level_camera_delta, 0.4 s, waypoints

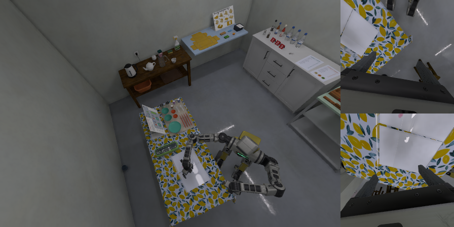R -63 1563 223, 7 97 -25, 63 15 76, 110. L 276 1397 70, 0 100 0, 81 0 -58, 110. Base. Camera 1770, -14 85 51, 99 16 0

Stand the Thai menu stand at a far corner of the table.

R492469448512520526500 L500500500 B500500500
